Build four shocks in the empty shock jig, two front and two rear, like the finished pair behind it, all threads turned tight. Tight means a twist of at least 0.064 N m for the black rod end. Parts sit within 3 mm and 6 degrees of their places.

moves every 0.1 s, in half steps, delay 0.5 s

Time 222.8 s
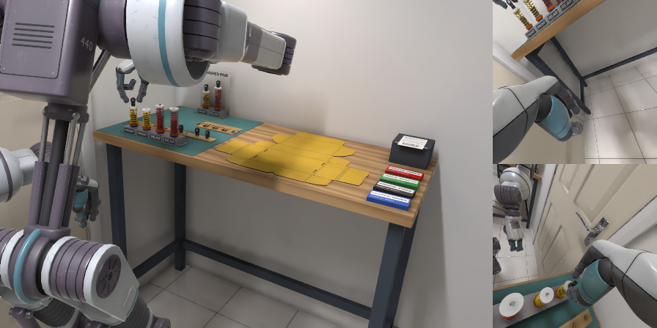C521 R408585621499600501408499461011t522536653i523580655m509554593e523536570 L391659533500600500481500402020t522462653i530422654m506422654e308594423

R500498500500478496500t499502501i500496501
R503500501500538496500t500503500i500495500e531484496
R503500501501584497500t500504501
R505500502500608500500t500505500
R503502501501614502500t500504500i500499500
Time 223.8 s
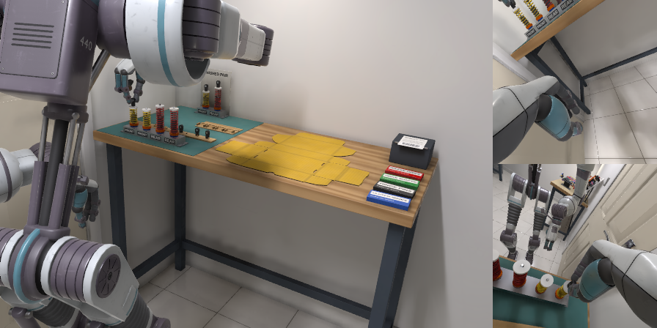C521 R407586621501600500427500432000t521543654i524571655m509554593e507531577 L391659533500600500481500402020t522462653i530422654m506422654e308594423

R503498501502570504500m500500496
R500498500502568504500m500500496e526448489
R502498499503568501500m500500496
R500498500502566499500
R500500500500568500500t502517494i503483493m500500496
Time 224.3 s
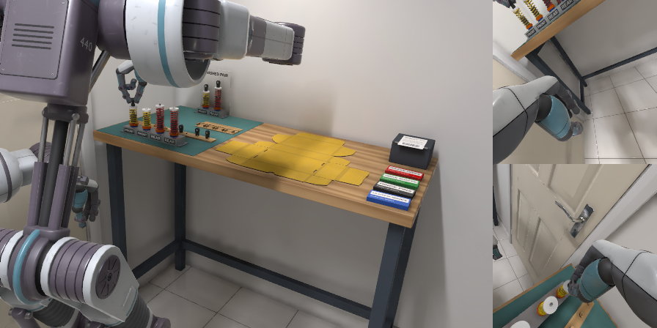C521 R407586621501600499400501509000t522544652i525568654m509554588e530528568 L391659533500600500481500402020t522462653i530422654m506422654e308595423

R501498502502574499500e487502510
R501498502503578501500
R500498500502586499500m500501498e457510522
R500496500502596499500
R498496501503604497500e415512540
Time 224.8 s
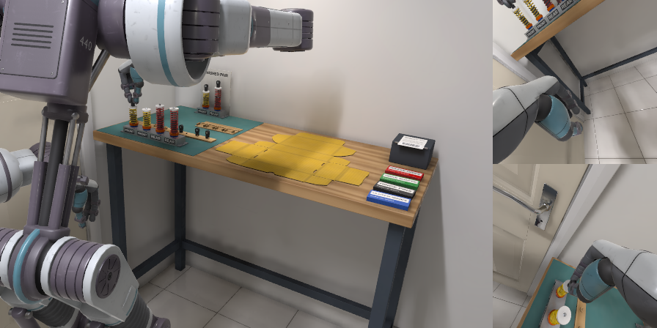C521 R408586621500600499424501564000t522545652i525568654m509554582e535519566 L391659533500600500481500402020t522462653i530422654m506422654e308594423

R500500500501610497500i503484494e396516543
R499498498503590497500t500508498i501492498
R499498498503554497500t500499500i500500499
R500498500501524497500i500500499
R503496501501510497500i500501500
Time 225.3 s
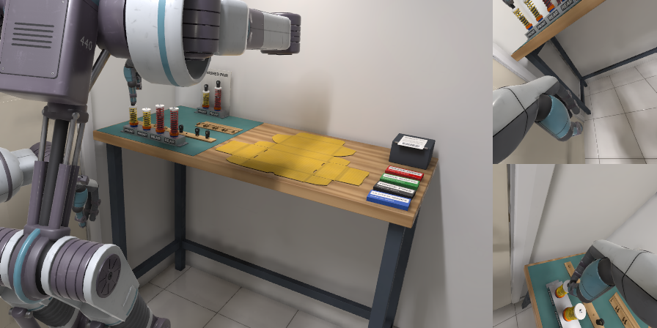C521 R408586621498600499491501600000t522545652i525568654m509555579e527522570 L391659533500600500481500402020t522462653i530422654m506422654e308594423

Rt501500500
Rt501499500i500501500
Rt500495500i499506500m500500502
Rt500492500i499510500m500499506
R500500500m500499505
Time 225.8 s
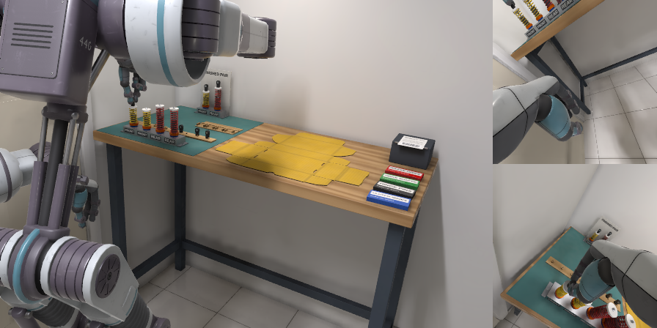C521 R409586621499600500544501590000t522542653i525569654m509555579e510526577 L391659533500600500481500402020t522462653i530422654m506422654e308594423

Rt499498500i499505500m500499509
R500500500500496500500m500500505
R498500501500466500500t500501500m500501505e533484491
R498500501500426500500m500500503
R500498500500404500500m500500503e590476467
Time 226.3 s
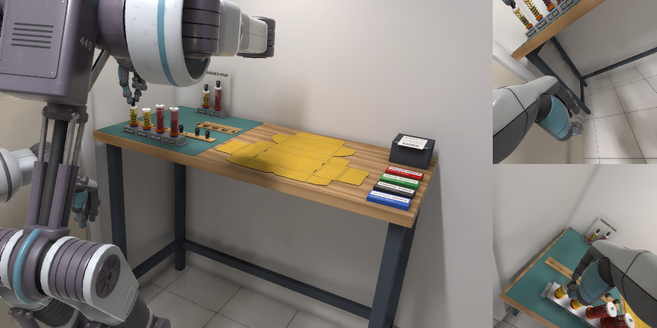C521 R409586621500600500545500589009t522537653i524577654m509555582e509526577 L391659533500600500481500402020t522462653i530422654m506422654e308594423

R503502497498398501500m500500503
R502500499499400503500e582484462
R498500501500404504500
R498498501500414504500e547466476
R500500500497424503500
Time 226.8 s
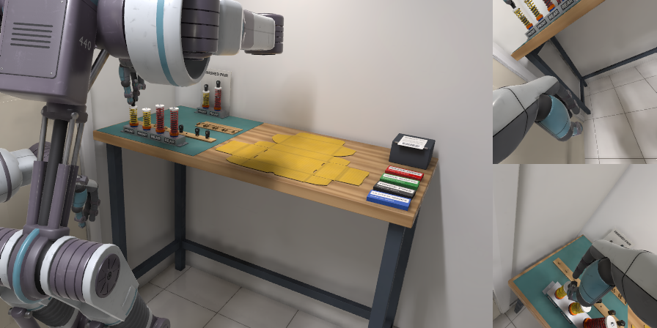C521 R408586622501600500512500599011t521536653i523580655m509554590e516523575 L391659533500600500481500402020t522462653i530422654m506422654e308594423

R501498502499430503500e514474492
R498502501499434503500
R498498501499436503500
R497500499496436502500
R498498501498436501500e483564507
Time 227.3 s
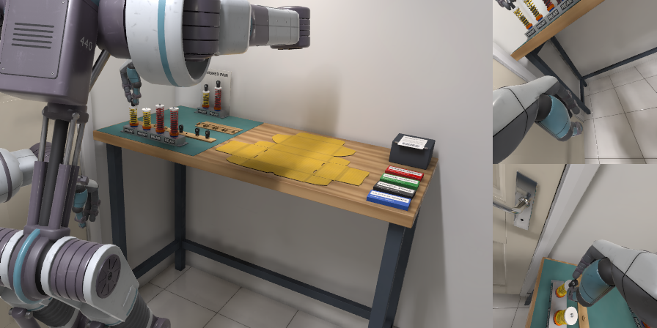C521 R408586621501600501434500575011t522536653i523580655m509554592e533517567 L391659533500600500481500402020t522462653i530422654m506422654e308594423

R497500499498430501500e468608507
R497502499498424501500e449630508
R498500501498416501500e427600517
R499504498497406499500
R497500499497398499500t500502500i500498500
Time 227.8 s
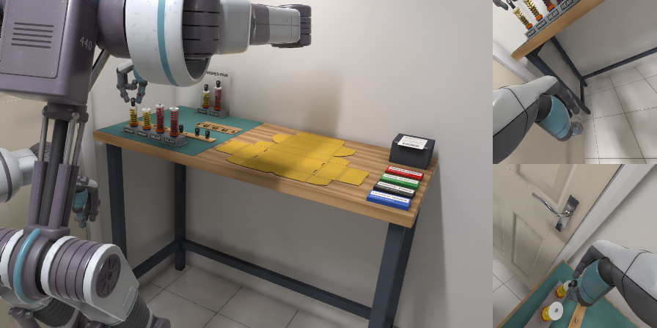C521 R407585621501600501403500525011t522536653i523580655m509554592e534516567 L391659533500600500481500402020t522462653i530422654m506422654e308594423

R497498497499396498500
R497500499498396496500t500507499i501493499m500500498e392474538
R499498498498396496500t500501500i500499500m500500501e396452536
R499498498498420496500t499503501i500497501e421442528
R500498500498460496500t500501501i500498501
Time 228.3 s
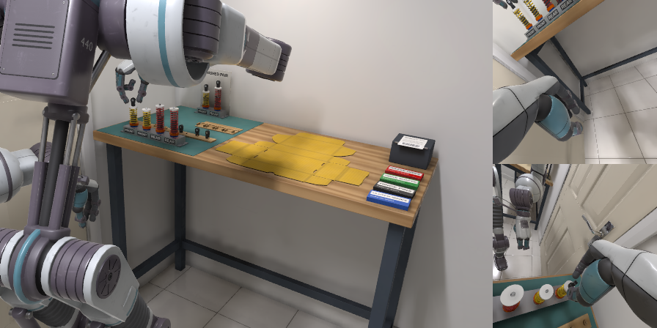C521 R408586621499600501413499451011t522536653i523580654m509554592e520540571 L391659533500600500481500402020t522462653i530422654m506422654e308595423

R503500501500512496500t500503500i501496500
R502502499501566497500t500505500i501495500e561510486
R503502501500602500500t501506498i501494498m500500499
R503498503501614502500t501512496i502488496m500499496
R503498501501614502500t500503499i500496499m500500499
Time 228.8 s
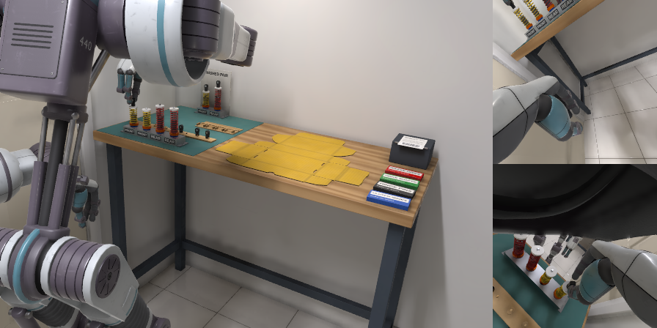C521 R407586621499600500476499403005t521540653i524576655m509554593e496533580 L391659533500600500481500402020t522462653i530422654m506422654e308595423

R500498500502610504500t501509498i501491498m500500498e610502457
R500498500502600506500t502516495i503484494m500500496e598448466
R502498499502584504500t502519494i503482493e577412477
R502498499502574504500m500500496e553418482
R500500500500568504500t502517494i502485494m500500496
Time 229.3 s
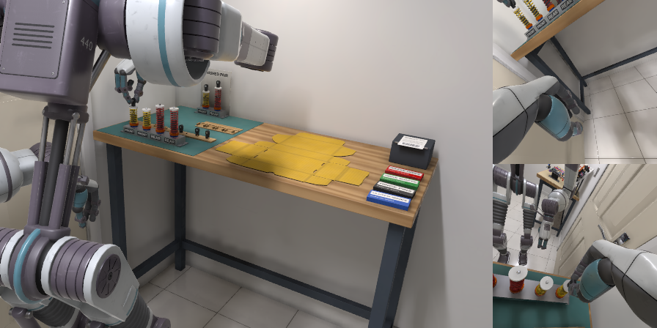C521 R407586621502600500419501441000t522545652i525570654m509554591e510535575 L391659533500600500481500402020t522462653i530422654m506422654e308594423

R502498499502566504500t502516495m500500496
R502498499501566502500t502515495i503486495m500500496e520478490
R502498499501566502500m500500496
R500500500503566501500t501514495i502487495m500500496
R500500500502570499500t501513496m500501497
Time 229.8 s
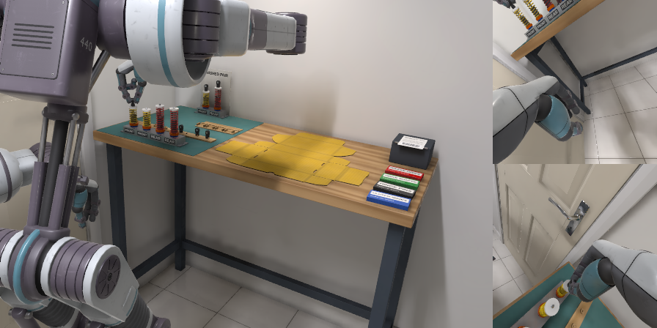C521 R407586621501600500402501518000t521546653i525569654m509554586e531521568 L391659533500600500481500402020t522462653i530422654m506422654e308595423

R500498500502574499500i501487496e479508511
R500498500503578501500m500501499
R500498500502590499500e449512528
R500500500502600499500t501511497i502489496
R498498501501608497500t501509497i501491496e403516542
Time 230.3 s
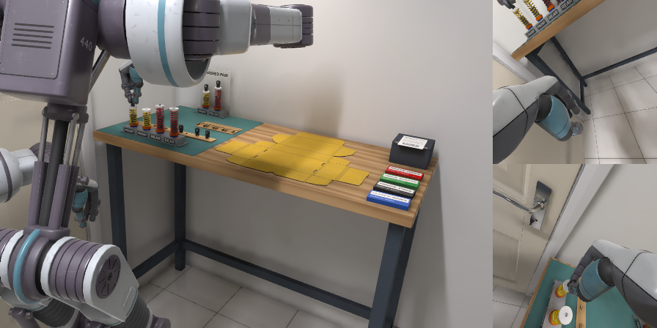C521 R408586621500600499429500570000t522546653i525569654m509554580e535516567 L391659533500600500481500402020t522462653i530422654m506422654e308594423

R500498500501604497500t501506498i501494498e399514539
R499498498501572497500t500502500i500498500
R499498498500538496500t500499500i500500501
hold
R502500499501504497500i500500499
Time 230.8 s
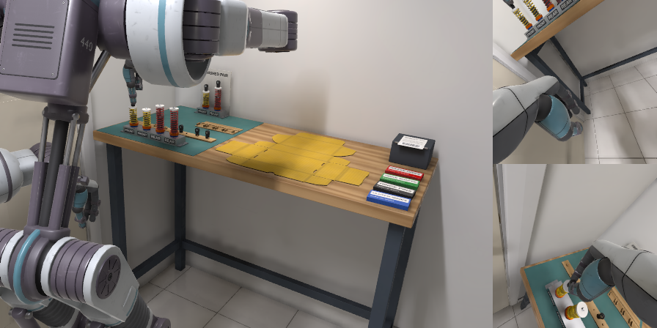C521 R409586621498600499501501600000t521546653i524569655m509555579e525520572 L391659533500600500481500402020t522462653i530422654m506422654e308595423

Rt501500499i500501499
Rt501497499i500504499
Rt501493500i499509500m500500502
Rt500491501i498510500m500499509
Rt500495501i499506500m500500507
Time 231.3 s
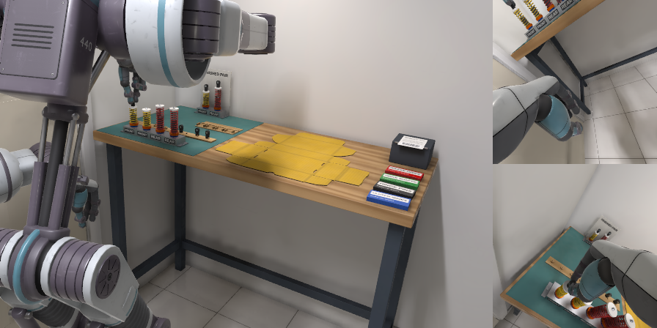C521 R409586621499600500545501590000t521543653i524571656m509555579e510524577 L391659533500600500481500402020t522462653i530422654m506422654e308595423

Rm500500504
R500500500500490500500i500499500m500498505
R498500501500454500500t500501500m500498505e542484487
R498500501500418500500
R502498499498400501500m499500503e593478464
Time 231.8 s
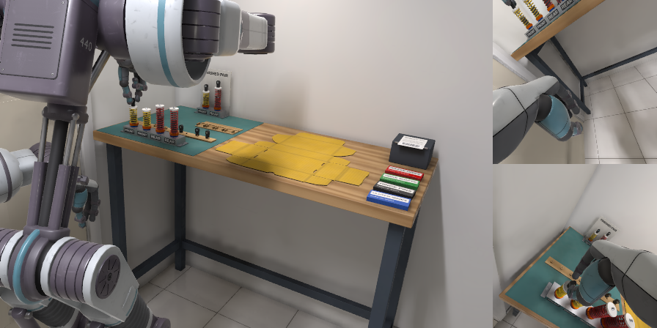C521 R409586621500600500545500589010t521536653i523580655m509555584e509523577 L391659533500600500481500402020t522462653i530422654m506422654e308595423

R502500499499398503500m499501502
R500498500499404503500e576484464
R498500501499410503500m500501501
R498498501500420504500e539464480
R500502500500428504500
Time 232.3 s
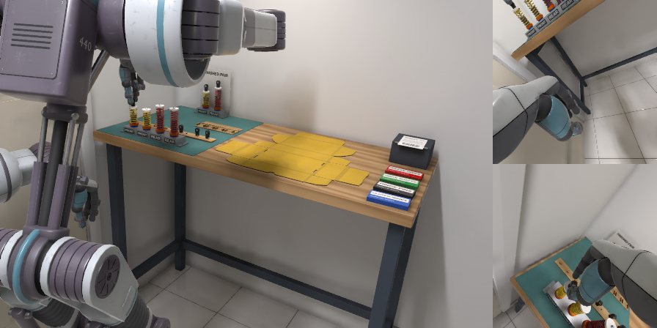C521 R408586622501600500506500600010t521536653i523580655m509553590e517521575 L391659533500600500481500402020t522462653i530422654m506422654e308595423

R501498502499434503500
R500500500497436503500
R498498501499436503500
R498500501498438501500
R497500499498436501500e481582506
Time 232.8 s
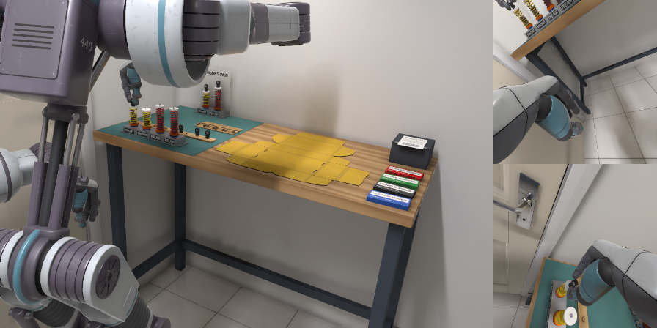C521 R408586621501600500432500573010t521536653i523580655m508554592e533515568 L391659533500600500481500402020t522462653i530422654m506422654e308595423

R496498500498430501500e467624505
R500502500498424501500e446628509
R500502500497414499500
R497502499497404499500t500501500
R495498498499398498500i500499500
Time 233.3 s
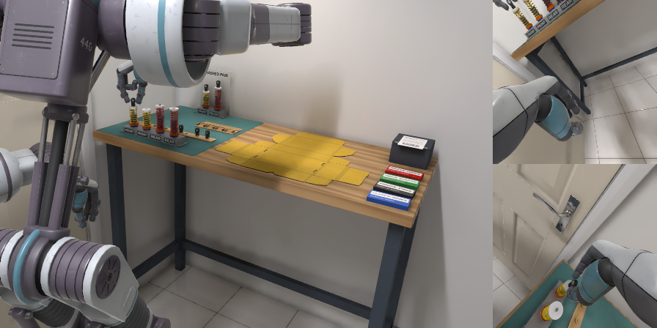C521 R408586621500600501403500524010t521536653i523580655m508554592e534515567 L391659533500600500481500402020t522462653i530422654m506422654e308595423

R497500497499398498500t501506499i501495499m500500499
R499498498498396496500t500502500i500499500m500500501e392476538
R500498500498396496500t500505500i501496500e393462535
R500498500498422496500e421458524
R500498500500464496500t499504500i500496500
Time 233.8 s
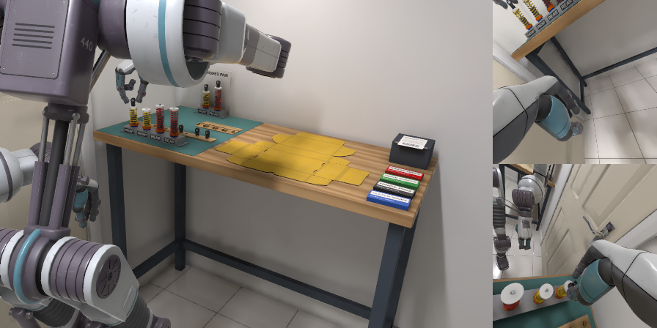C521 R407586621499600501414499449010t521537653i523580655m508554592e519538571 L391659533500600500481500402020t522462653i530422654m506422654e308595423

R502500499500520496500t500504500i500496500e515482500
R502502499499572498500i500496500
R503500503500604500500t500502499i500499499m500500499
R503500503500614500500t501509497i501492497m500500497
R503500501501612502500t502516495i502486495m500499496e614514457
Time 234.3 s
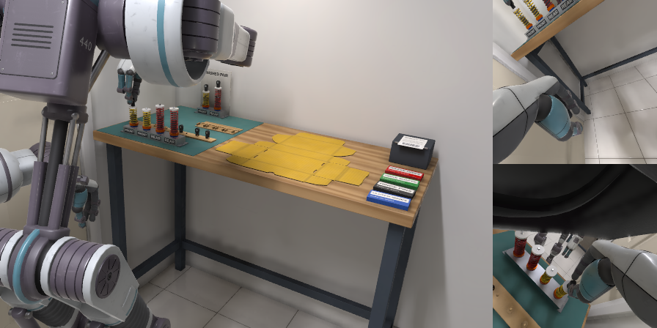C521 R407586621498600500477499403002t522542653i524575655m508554593e495533580 L391659533500600500481500402020t522462653i530422654m506422654e308595423

R502500499502606504500t503519494i503482494m500500496
R500498500502596504500t502518494m500500496e592458466
R499498498500584504500m500500496e573414477
R502500499502574504500m500500496e553402482
R502500499502568504500m500500496
